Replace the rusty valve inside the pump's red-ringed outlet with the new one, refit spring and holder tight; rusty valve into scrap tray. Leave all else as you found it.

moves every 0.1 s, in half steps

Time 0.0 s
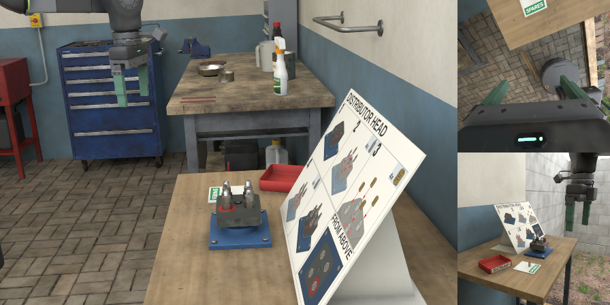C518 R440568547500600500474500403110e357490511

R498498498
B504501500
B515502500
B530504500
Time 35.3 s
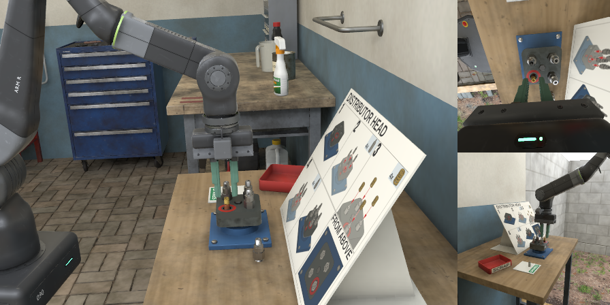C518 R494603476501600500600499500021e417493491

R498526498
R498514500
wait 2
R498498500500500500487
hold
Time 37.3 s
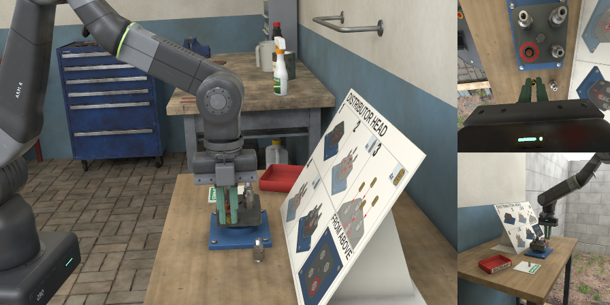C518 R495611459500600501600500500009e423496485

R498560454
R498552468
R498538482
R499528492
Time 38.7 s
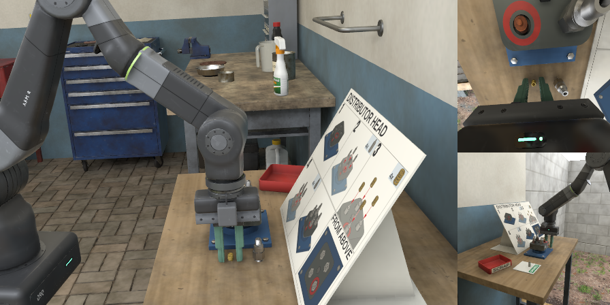C518 R495624453500600500600500500021e432502480

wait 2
R498482500
R498462502
R498442518
R497432539
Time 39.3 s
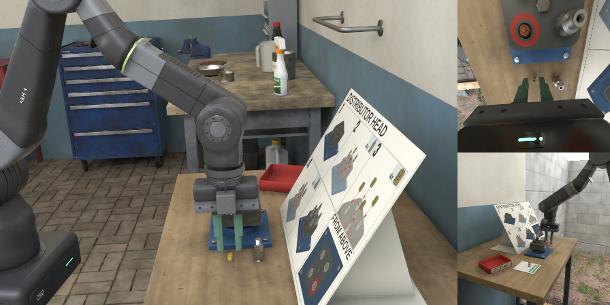C518 R495617454500600500600500500021e428499482

R497430557
R496436565
R496446565
R495458559
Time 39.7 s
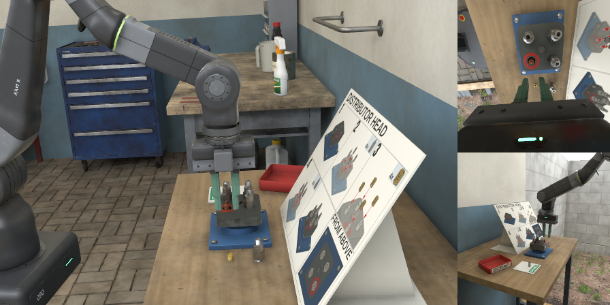C518 R494603467501600500600499500021e418494488

R496478549
R497496539
R498510520
R499514506
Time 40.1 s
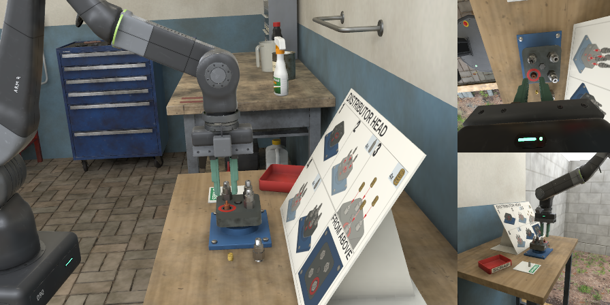C518 R494601476500600500600500500021e417493491

R498510500
hold
R498500500
hold
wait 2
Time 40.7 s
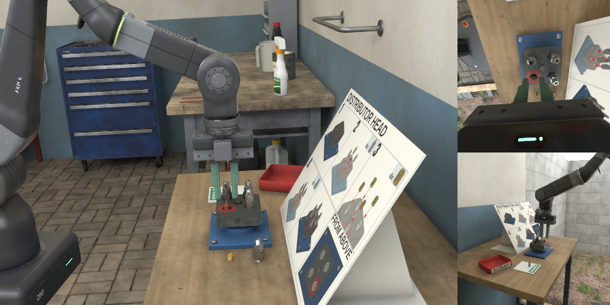C518 R494603476500600500600500500021e417494491

R498516500
R498530500
R498526500
R498512500
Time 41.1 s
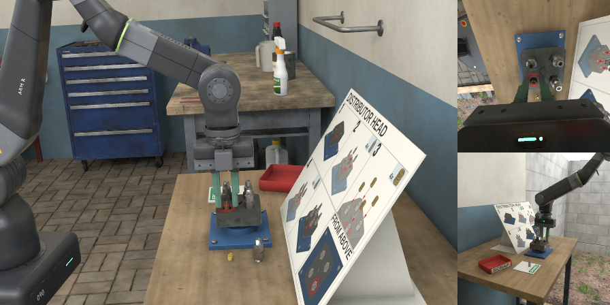C518 R494608476500600500600500500021e420495491

R498504500
hold
hold
R498498498500500500479
hold
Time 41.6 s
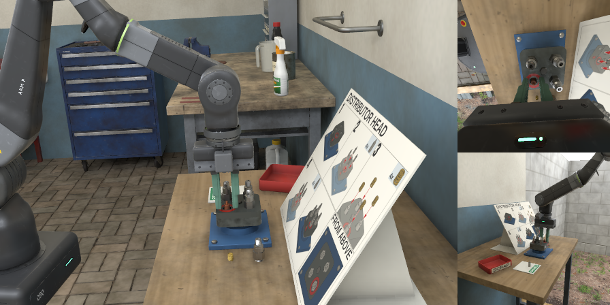C518 R494608476500600500600500500021e420495491

hold
hold
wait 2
R498480500
R498460504
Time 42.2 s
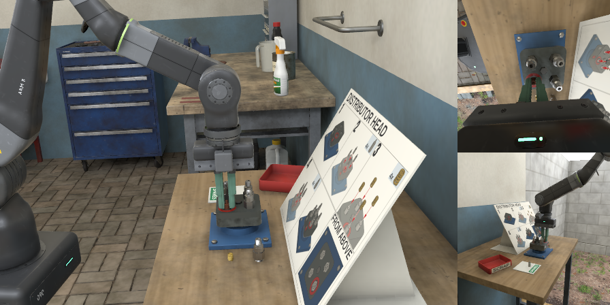C518 R494607476500600500600500500009e419495491

R507446521
R519442540
R532454563
R540470580
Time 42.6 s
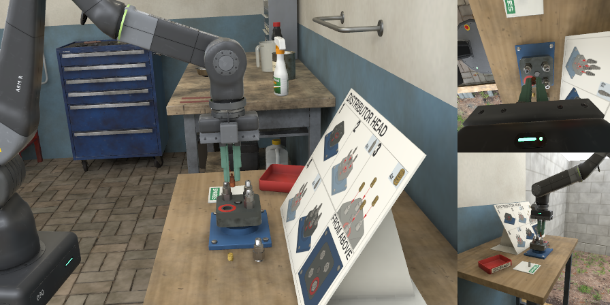C518 R498596484500600500600500500009e417493494

R543484588
R543492589
R543500589
R543506587
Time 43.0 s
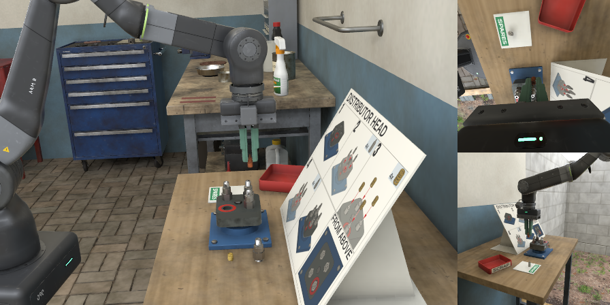C518 R507594501500600500600500500009e423497502

R543512587
R543514587
R543520586
R540524584
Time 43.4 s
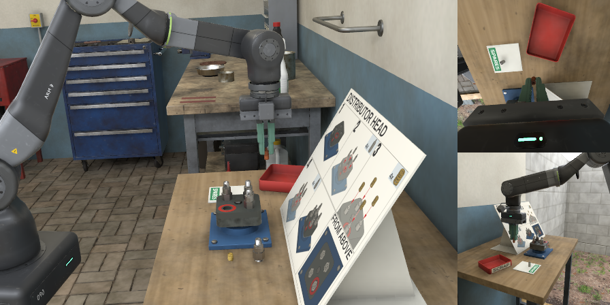C518 R518597523500600500600500500009e432504511

R540530580
R537534572
R527536557
R519536540
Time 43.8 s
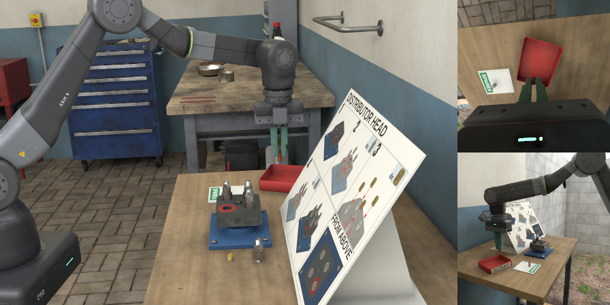C518 R526605539500600500600500500009e441514520

R509530521
R503522508
R498510500
hold
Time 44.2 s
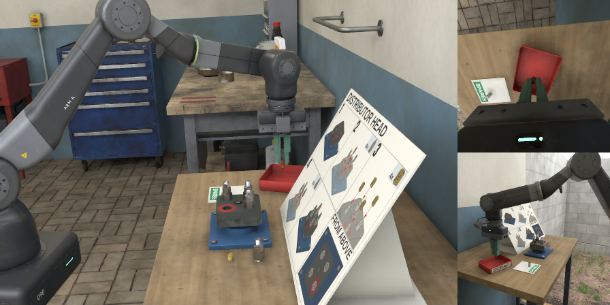C518 R528610542500600500600500500009e443517522

hold
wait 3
R500498496
hold
hold
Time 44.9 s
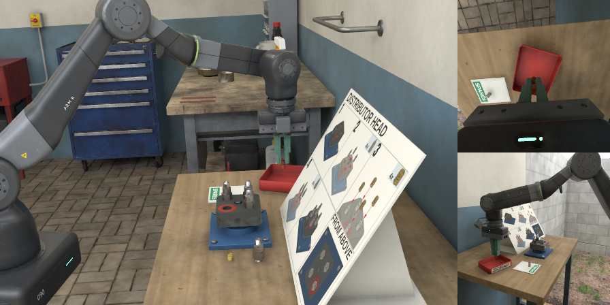C518 R528610542500600500600500500009e444517522

hold
R500518498
R502538498
R502540498
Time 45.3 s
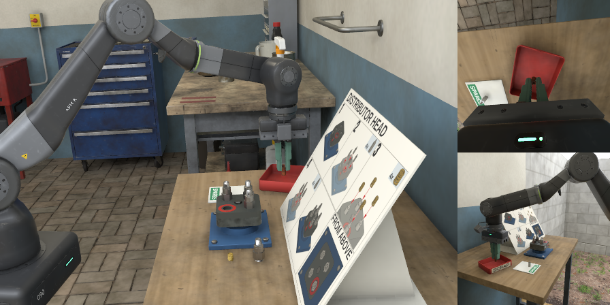C518 R528616541500600500600500500009e445519523

R500528498
R498516498
R498508498500500500512
hold
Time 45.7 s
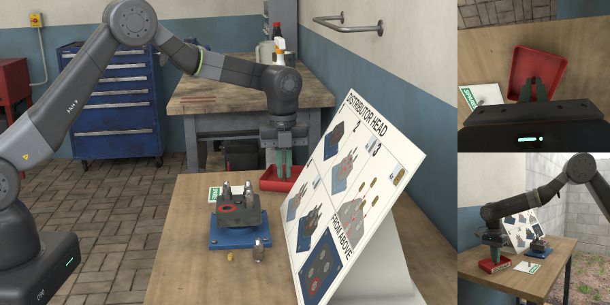C518 R528619541500600500600500500009e447520523

hold
hold
hold
hold
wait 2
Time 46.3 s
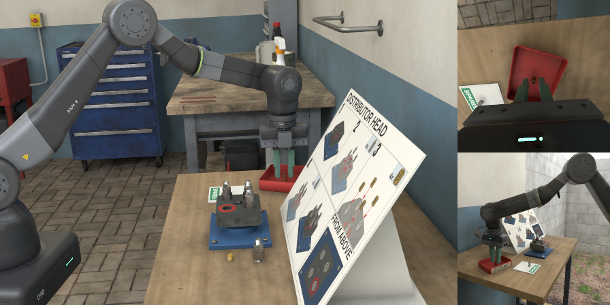C518 R528619541500600500600500500021e447520523

R498480498
R494458499
R481436492
R464428484
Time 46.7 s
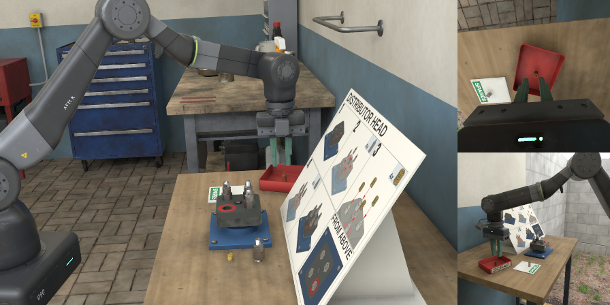C518 R526610540500600500600500500021e443516522

R441440475
R420462467
R411484464
R409500463
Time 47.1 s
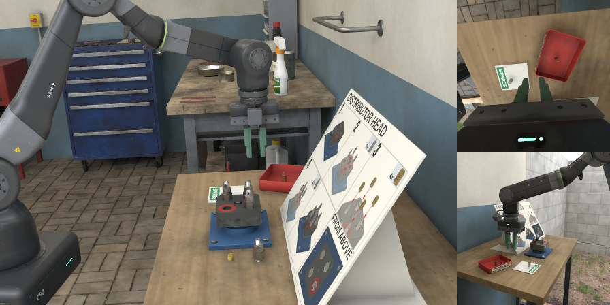C518 R511603535500600500600500500021e430504516

R413516464
R421528467
R441536475
R460538483
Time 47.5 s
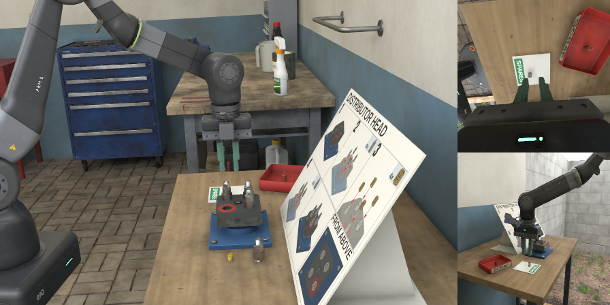C518 R494610528500600500600500500021e420497512

R479532490
R492522497
R498512500
hold
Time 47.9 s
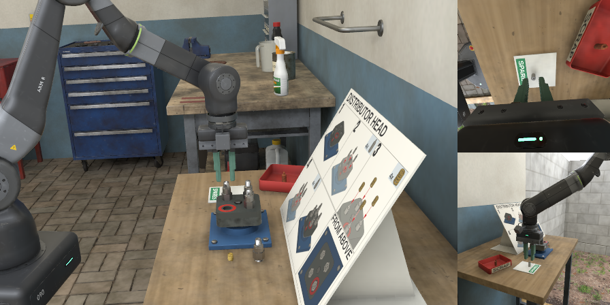C518 R493614527500600500600500500021e421498513

R498498498
hold
R498500498
R498516498
R496530497
R498526496
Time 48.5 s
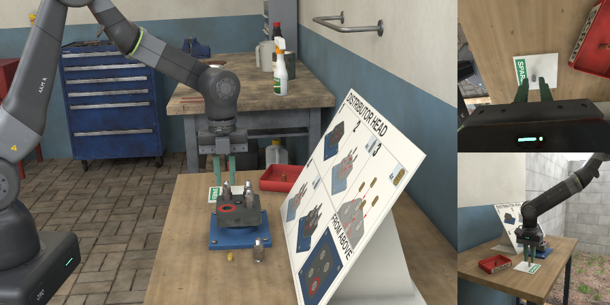C518 R492618527500600500600500500021e423499514

R498512498
hold
R498500500
R498500498500500498479
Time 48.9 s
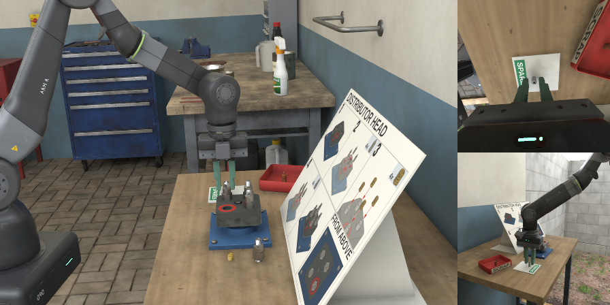C518 R492620527500600500600500500021e424500514

R498498498
hold
hold
hold
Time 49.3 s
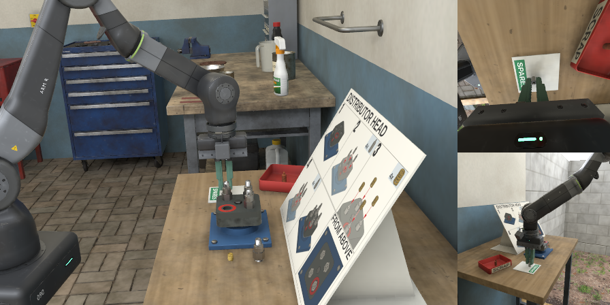C518 R492620527501600500600499500009e423500514

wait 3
R499478494
R498456486
R498438464
R499430442
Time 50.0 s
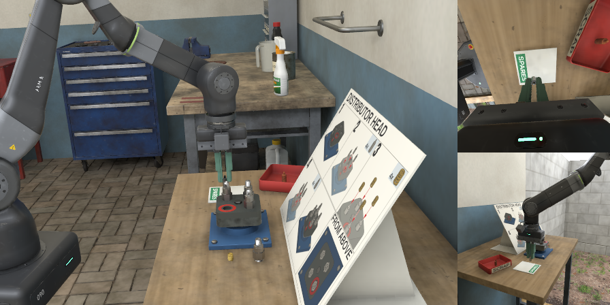C518 R492614525501600500600499500009e419496510

R501430423
R500438415
R499446411
R501452407
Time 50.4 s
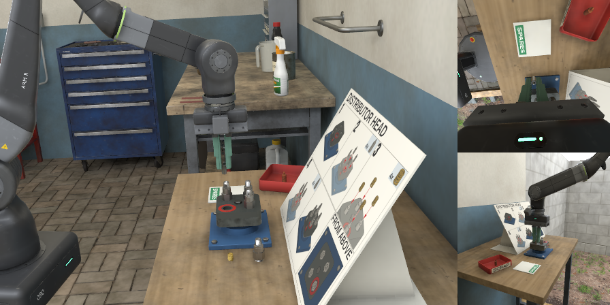C518 R493598506501600500600499500009e412492501

R502462403
R502474401
R500496403
R502516413
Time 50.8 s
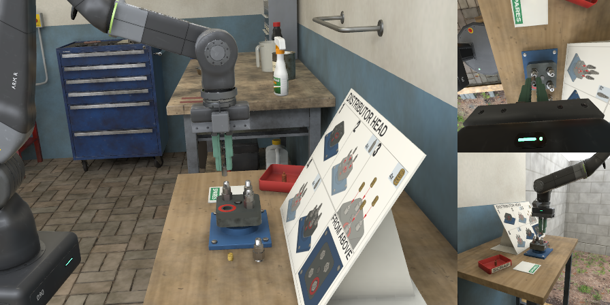C518 R493593484501600501600499500009e411491494

R501538439
R500548466
R498542486
R498528496
